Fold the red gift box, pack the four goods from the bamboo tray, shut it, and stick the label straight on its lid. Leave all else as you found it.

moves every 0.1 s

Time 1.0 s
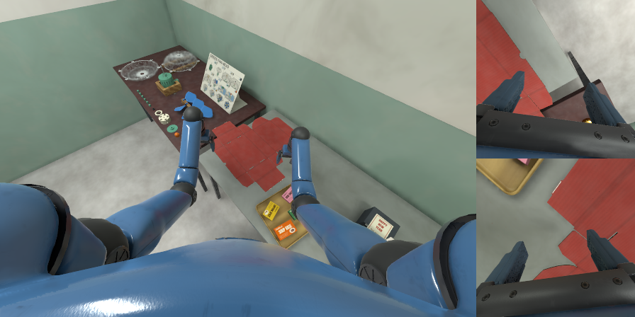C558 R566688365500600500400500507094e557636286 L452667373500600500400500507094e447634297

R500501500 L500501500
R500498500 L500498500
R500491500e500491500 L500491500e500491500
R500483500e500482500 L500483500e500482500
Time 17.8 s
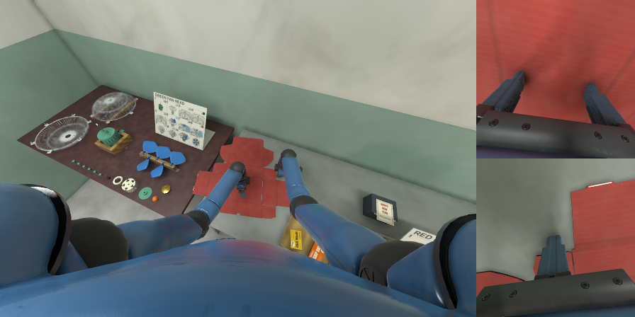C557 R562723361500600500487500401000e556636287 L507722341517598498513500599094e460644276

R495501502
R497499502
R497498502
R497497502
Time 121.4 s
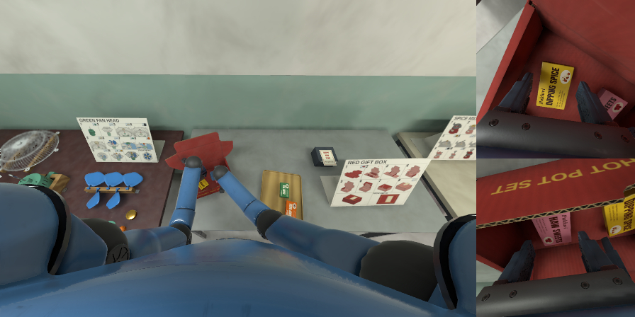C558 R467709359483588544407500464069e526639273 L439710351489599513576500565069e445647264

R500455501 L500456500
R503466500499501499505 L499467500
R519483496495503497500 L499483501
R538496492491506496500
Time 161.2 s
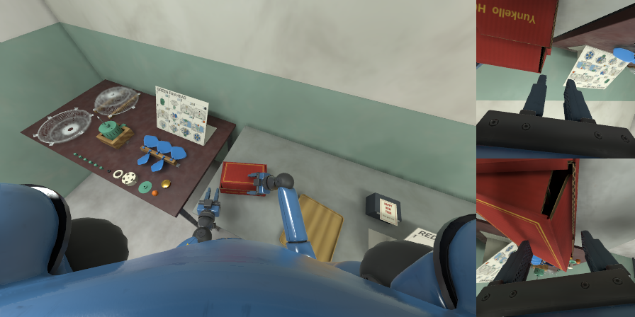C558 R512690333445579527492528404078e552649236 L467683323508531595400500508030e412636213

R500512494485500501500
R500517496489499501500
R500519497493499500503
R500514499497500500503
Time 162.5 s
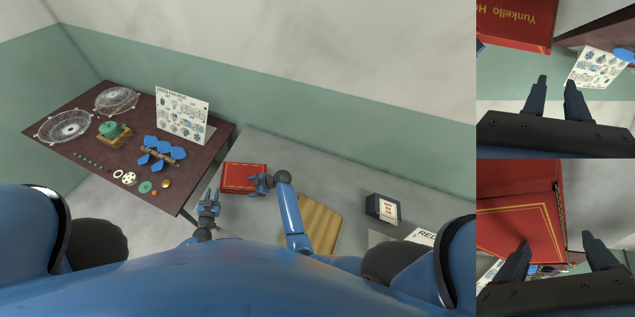C558 R512697331443581516493514401080e552649243 L467683323508531595400500508030e412636213

R497475511
R500466511 L500501501499499498500
R501471507 L503497503494496491500
R500481502 L506493505489492483500
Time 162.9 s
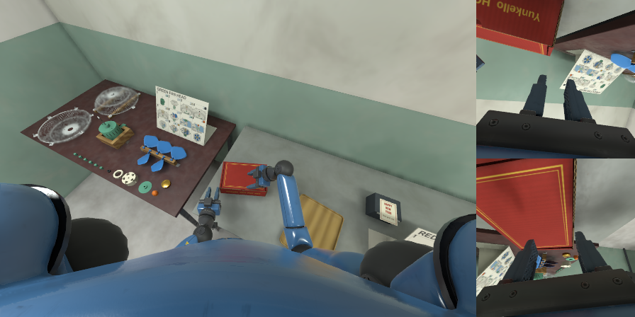C558 R511684335444582515493514401060e551649248 L468682324507536593401510503030e413636213

R500485500 L508491506485489478500
R500485500 L509490506484488477500
R500485500 L510489505484489477500
R499485500 L511488504483489477500
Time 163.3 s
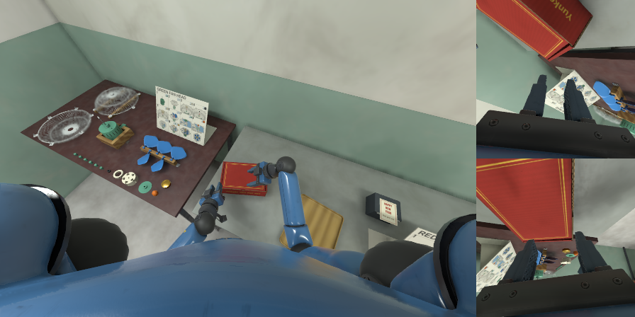C558 R511678335444582515493514401060e551648249 L471677326506553585409538483030e418638215

R499485500 L513486502483489477500
R500486500 L515484501484489476500
R500485500 L516483500484489476500
R500485500 L517482499483489477500
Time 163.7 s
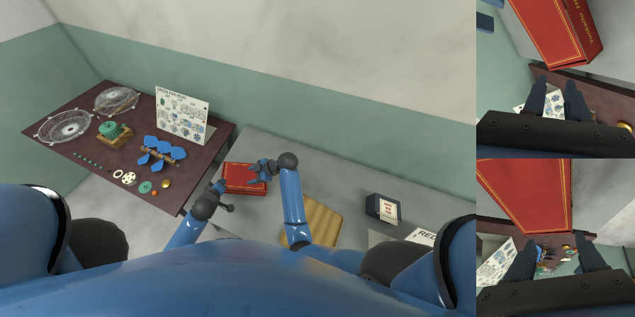C558 R511670335444582515493514401060e551648251 L478669327517570569436561453030e426642219

R500486501 L518481498484489478500
R500487501 L517482498486490479500
R500489500 L514486498488492483500
R500493499 L510490498491494487500
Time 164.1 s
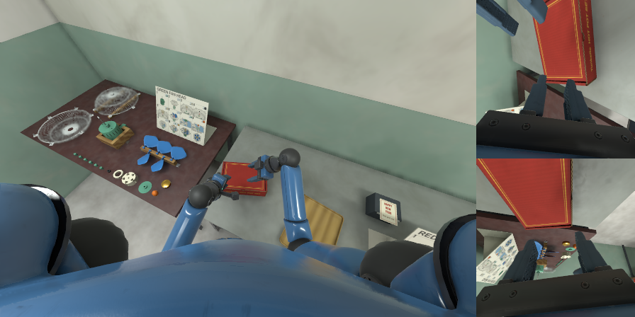C558 R511664335444582515493513401060e551648253 L485661326529576557463564433030e432645225

R500497500 L506495499496496493500
L502499500499499498500
hold
hold
hold
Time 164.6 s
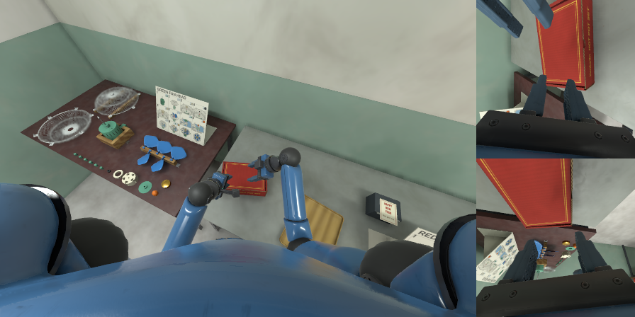C558 R511663336444581515493514401060e551648254 L486660326531577556466564431030e434646227

B500500496
B500499488
B500498479
B500497470
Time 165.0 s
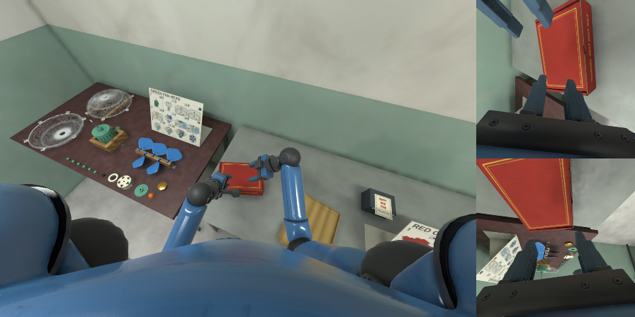C558 R511663336444582515493514401060e551648254 L486660326531577556466564431030e434646227

B500496462
B500495455
B500495448
B499495441
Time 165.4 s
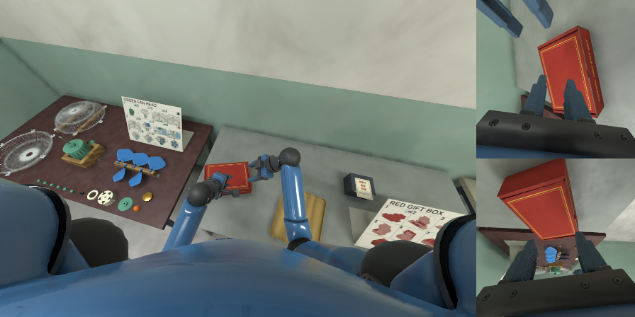C558 R511663335444581515493513401060e550648255 L486660326531577556466564431030e433646225

B499494434
R500500499 B500494430
B500493426
B499493423
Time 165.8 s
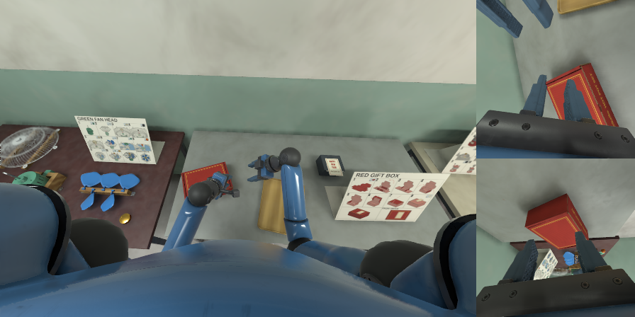C558 R511663335444581515493514401060e551648254 L486660326531577556466564431030e434646227

B499493421
B500493419
B500492419
B500492420
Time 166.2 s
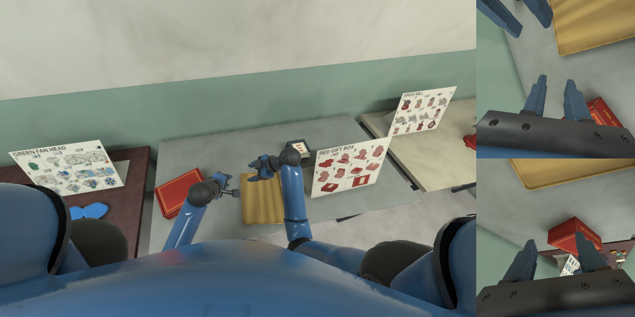C558 R511663335444581515493513401060e549648255 L486660326531577556466564431030e433646225

B499493422
B499493424
B500493428
B500494432
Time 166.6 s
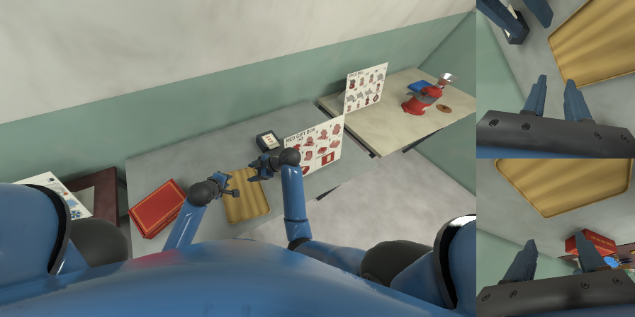C558 R511663336444581515493514401060e549648255 L486660326531577556466564431030e433646225

B499495438
B500495444
B500495451
B500496459
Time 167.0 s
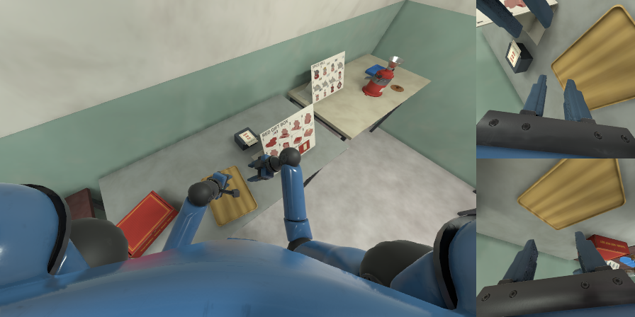C558 R511663335444581515493513401060e550648255 L486660326531577556466564431030e433646226

B500497466
B500498474
B500498483
B500499492
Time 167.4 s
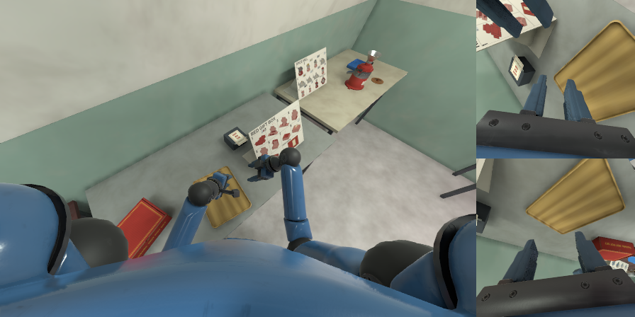C558 R511663335444581515493514401060e550648254 L486660326531577556466564431030e433646227

hold
hold
hold
R500503500 L500503500
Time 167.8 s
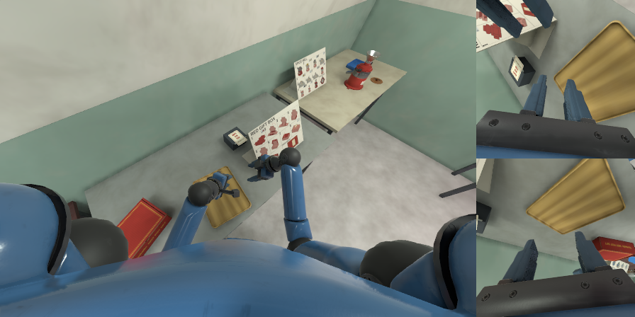C558 R511663335444581515493514401060e551648254 L486661326531577556466564431030e434646227

R500508500e500507500 L500508500e500507500
R500514500e500515501 L500514500e500515501
R500520500e500520501 L500520500e500520501
R500524500e500521499 L500524500e500521500
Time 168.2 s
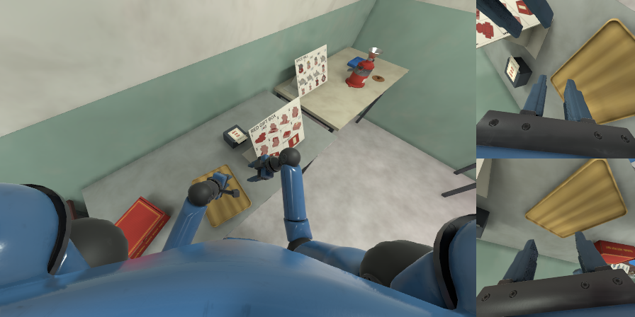C558 R511664336444581515493514401060e551648254 L486661326531577556466564431030e433646227

R500527500e500521498 L500527500e499520498
R500524500e500520499 L500524500e499520499
R500521500e500520500 L500521500e500520500
R500521500e500520500 L500521499e500520500
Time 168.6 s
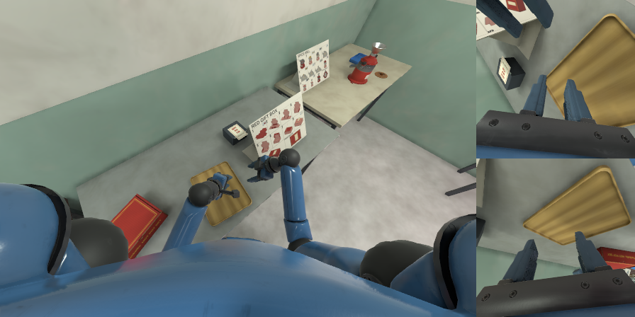C558 R511665336444581515493514401060e551647253 L486662326531577556466564431030e433644226

R500522500e500520500 L500522500e500520500
R500521500e500520500 L500521500e500520500
R500521500e500520500 L500521500e500520500
R500521500e500520500 L500521500e500520500
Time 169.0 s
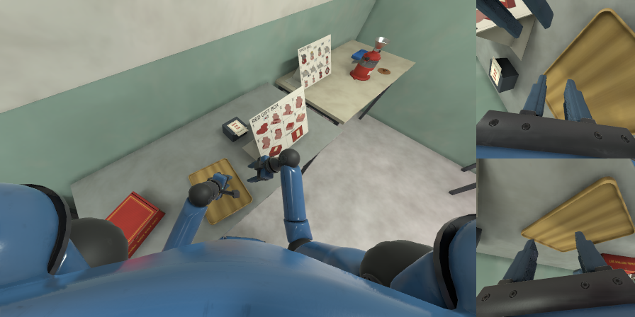C558 R511665336444581515493514401060e551647253 L486662326531577556466564431030e433644226

R500520499e500520500 L500520500e500520501
R500520499e500520500 L500520500e500520501
R500519500e500520501 L500520500e500520501
R500520500e500520501 L500520500e500520501
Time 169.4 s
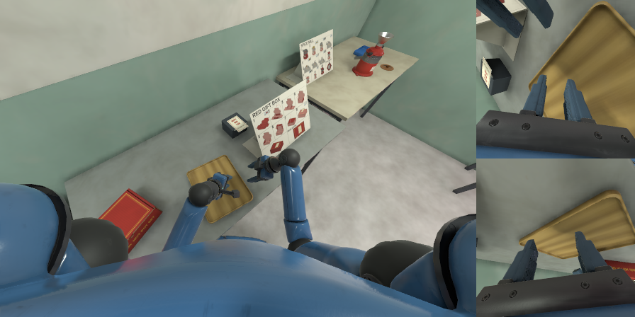C558 R511665335444581515493514401060e551647253 L486662326531577556466564431030e433644226

R500519500e500520501 L500519500e500520501
R500516500e500520502 L500515500e501521502
R500509500e500514503 L500509500e501515502
hold
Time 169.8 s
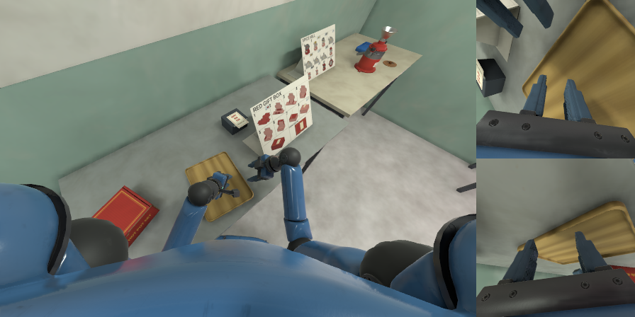C558 R511663335444581515493513401060e551648254 L486660326531577556466564431030e434646227

hold
R500502500
L500502499
hold
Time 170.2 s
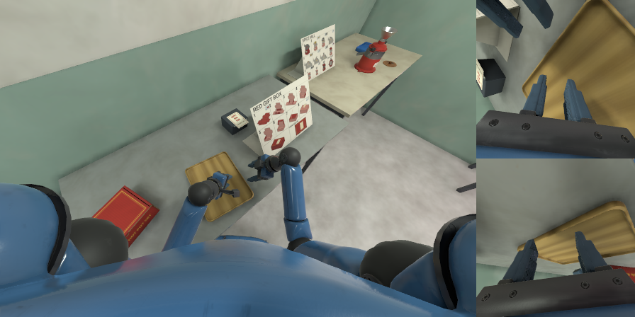C558 R511663336444581515493514401060e551648254 L486660326531577556466564431030e434646227

R502500500501501499500 L501501503501502503496
R507498502502502498500 L502500512504507511500
R511495503503504497500 L504499520506512518500
R515493505505505495500 L505499525507516524500
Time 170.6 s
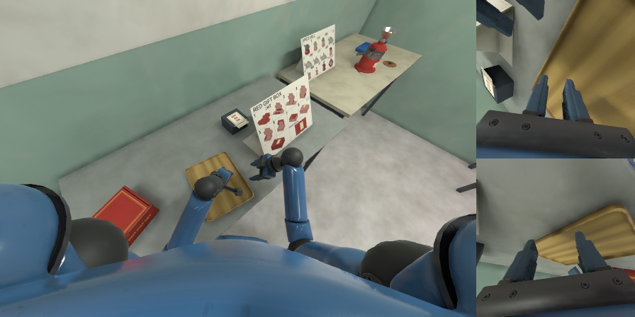C558 R514662336447582519490517402060e551648253 L487660331525578558450561439026e436647233

R516492505505506494500 L506498529509518527500
R517492505505506495500 L506497530509518528500
R517492505506506495500 L506496529509518527500
R517491505506506494500 L506495530509518527500
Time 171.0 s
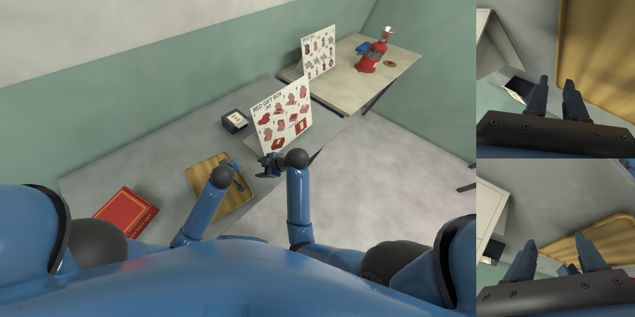C558 R521657338456584531483526405060e551648251 L490658343509577563415539465026e444649247

R516491505505506494500 L506496530510518527500
R517491505505506495500 L506496530510518528500
R517492505506506495500 L507495530509518528500
R517491505506506494500 L508495530509518527500
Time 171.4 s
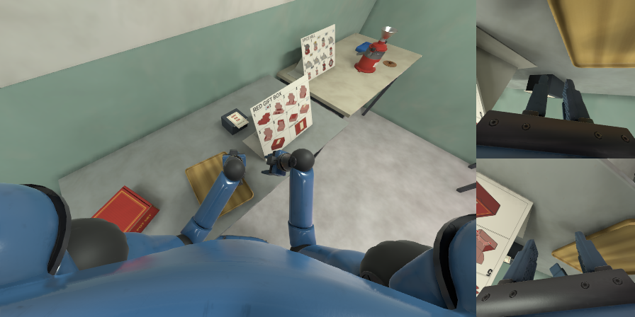C558 R530652341468584543476537410060e552648250 L493655359496567574400497498026e450648256

R517491504505506494500 L507495530510518527500
R517491504505506495500 L507495530510518527500
R517491505506507495500 L508494530509519528500
R517491505506507494500 L509494530509519528500
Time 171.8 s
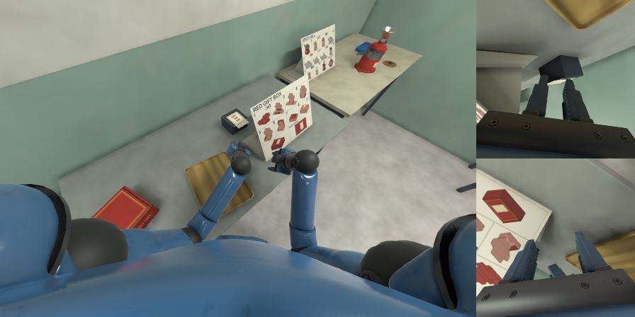C558 R537648343479583552471546416060e552648249 L497653372493553584413455522026e455647261

R516491504505506494500 L509495530510518527500
R517490504505506494500 L509495530510518527500
R517490505505506494500 L509495529509518527500
R516491505505506495500 L509495527508518526500
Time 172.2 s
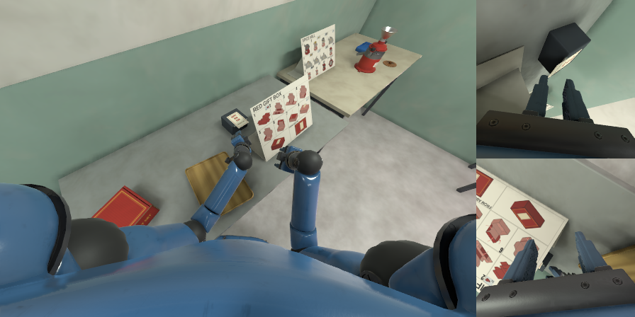C558 R545643345492580560468555423060e552648249 L501650385498539592448421532026e458646267

R514492504505505496500 L508496525508516523500
R512494502504504496500 L507497519507513518500
R508496501503503497500 L504498513505509512500
R503499501 L501500506502504505500
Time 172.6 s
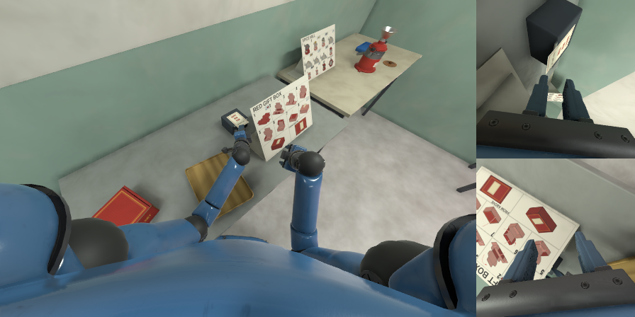C558 R549640346499577564467560427060e552648248 L503648393505531595474409532026e459645270

hold
R500501500 L500501499500500500500
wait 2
L500501500
L501500500
hold
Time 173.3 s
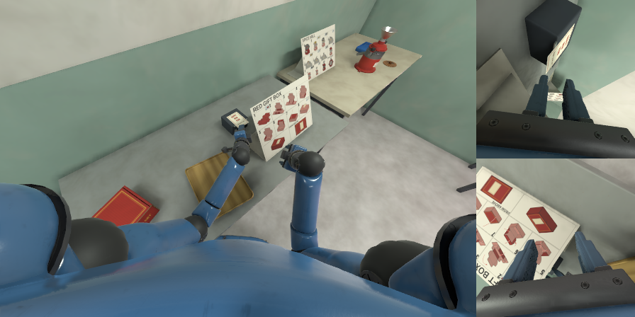C558 R549640346499577564467560428060e552649248 L504648393506531595474409532026e459645271

hold
L500501499
hold
L500502500
L499509506506500505500
R501501500 L498517513513500510500
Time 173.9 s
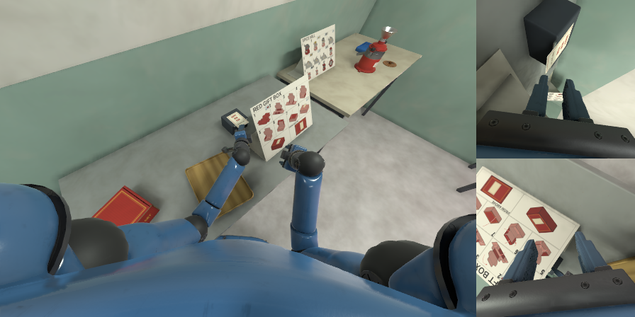C558 R549640346499576564467560428060e552648248 L503649394505528596477407528026e459645271

R501501500 L499521515516501513500
L501517514515501512500
L501513514513500511500
L501510514512500510500
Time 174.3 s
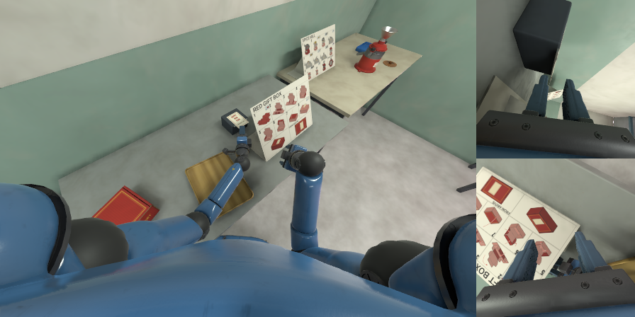C558 R549640346499577564467560428060e552649248 L503657401502507600495400507026e461643274

L501506516508501506500
L501504518
L500502516
L500501511500500500474
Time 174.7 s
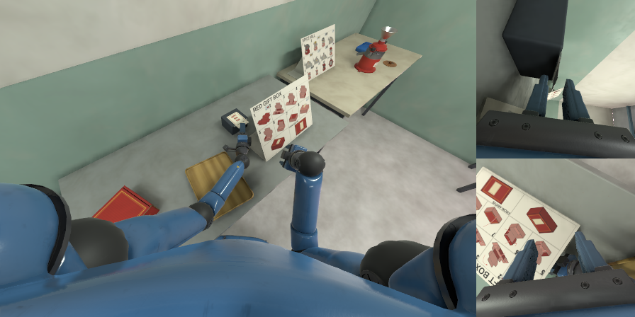C558 R549640346499577564467560428060e552648248 L504659408503500600500400500026e464640282

hold
hold
L500501500
hold
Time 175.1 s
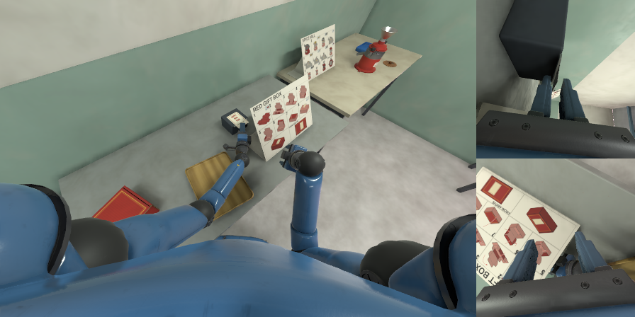C558 R549640346499577564467560428060e552649248 L504658409503500600500400500010e464639283

hold
hold
hold
L500497499
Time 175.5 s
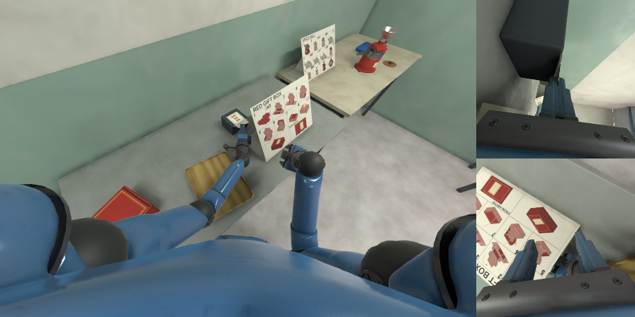C558 R549640346499577564467560428060e552649248 L504658409503500600500400500000e464639283

L500491498
L499482496497499498500
L498473495494499495500
L495467492493500494500
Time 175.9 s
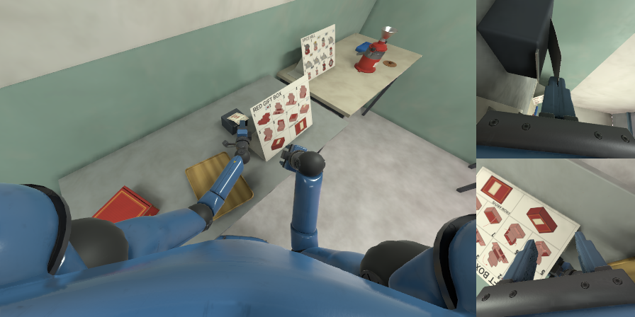C558 R549640346499577564467560428060e552649248 L503648408502506600495400506000e463641280

L490466490492500494500
L484467488493501490500
L473470487497502480500
L462472486501502471500
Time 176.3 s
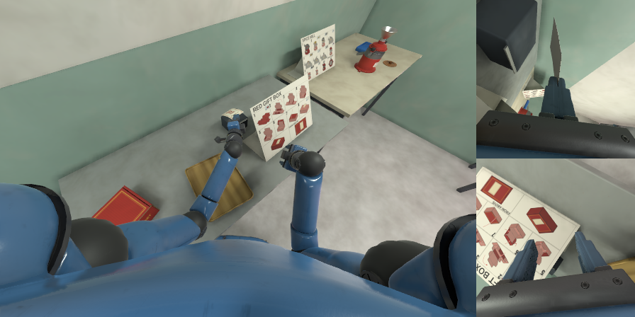C558 R549640346499577564467560428060e552648248 L493634402506512599472405513000e457644274

L456471485502502467500
L454470485502503466500
L456471486502503467500
L461474487502502470500
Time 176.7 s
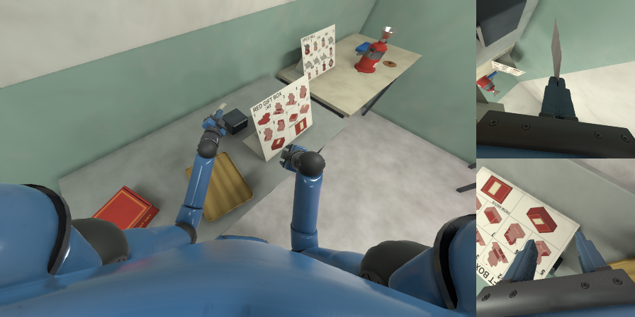C558 R549640346499576564467560428060e552649248 L474621395514504599430430513000e449647265

L469479489502501476500
L479486493501501484500
L490494497500500492500
hold
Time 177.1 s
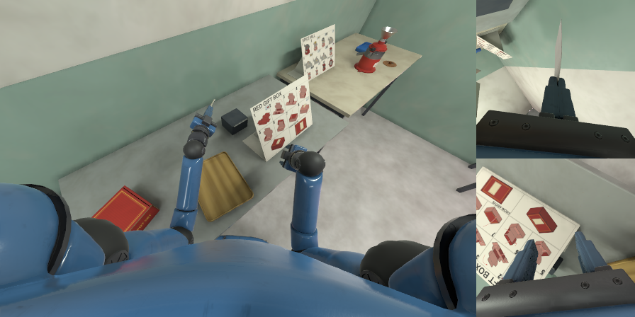C558 R549640346499576564467560428060e552649248 L466615393516500599417445513000e447648262

hold
hold
hold
B499500501
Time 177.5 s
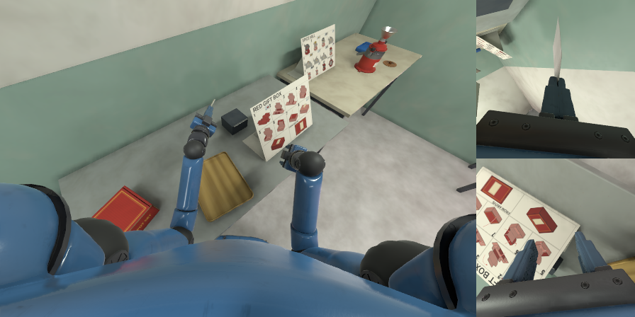C558 R549640346499577564467560428060e552649248 L466615393516500599417445513000e446648262

B497501507
B493503518
B489505529
B484507538
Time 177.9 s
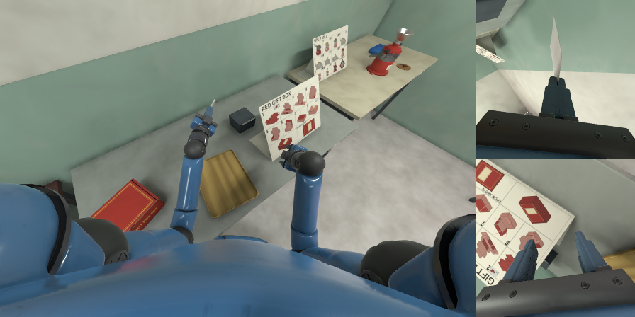C558 R549641346499577564467560427060e552648248 L466615393515500599417445513000e447648263

B481508547
B478508556
B475509563
B472510569
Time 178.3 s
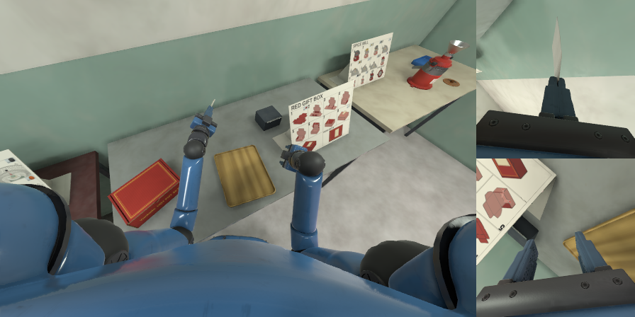C558 R549641346499577564467560427060e553648248 L466615393516500599417445513000e448648265

B470511573
B469511576
B469511578
B469511579
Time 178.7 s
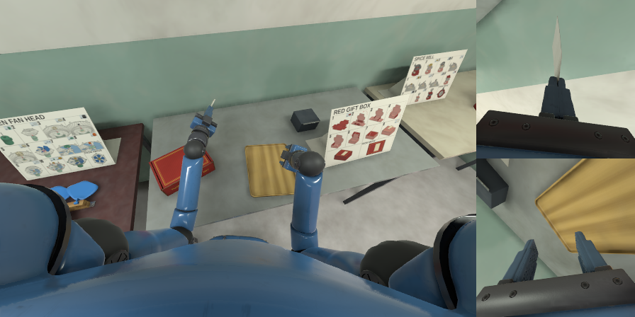C558 R550640346499577564467560428060e554648248 L466615393516500599417445513000e449648265

B469511576
B470511573
B473510569
B475509564
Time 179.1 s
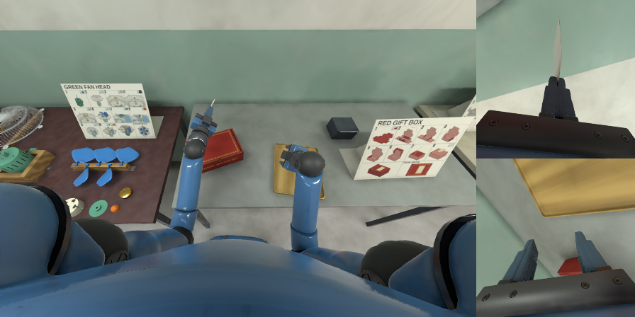C558 R550640346499576564467561428060e553649248 L466615393516500599417445513000e449648265

B477509557
B481508549
B485506540
B488504529
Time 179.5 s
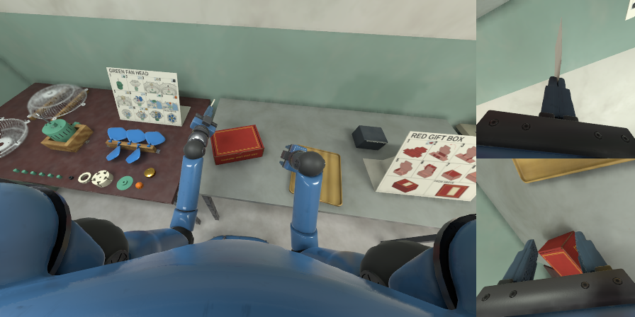C558 R550640346499576564467561428060e552649249 L466615393516500599417445513000e447648263

B492503519
B497502509
hold
hold
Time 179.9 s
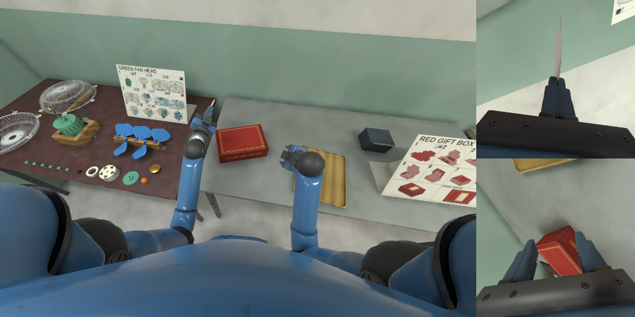C558 R549640346499577564467560428060e552648248 L466615393516500599417445513000e447648262

hold
hold
hold
R489502518497494500470 L512506493500504507500
